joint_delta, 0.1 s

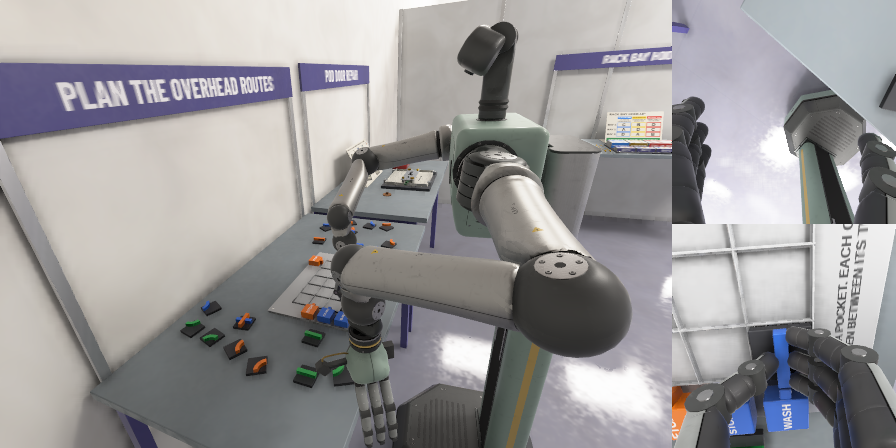R joints 80 2 -111 88 -68 -7 2, 422 45 860, -4 0 -100, -99 10 4, 6, tips 0 -14 144, 23 10 146, 0 10 147, -23 10 147. L joints 96 99 -112 131 -81 -13 -120, 276 462 962, -3 4 -100, 48 -88 -5, 126, tips 0 76 145, 23 -74 147, 0 -74 147, -23 -74 147. Torso joints 835. Base. Camera 182 893 1550, 28 -87 -41, -96 -28 -6

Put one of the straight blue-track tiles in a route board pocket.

R497499498496504498497494t500521489i500489495m500489495r500488495
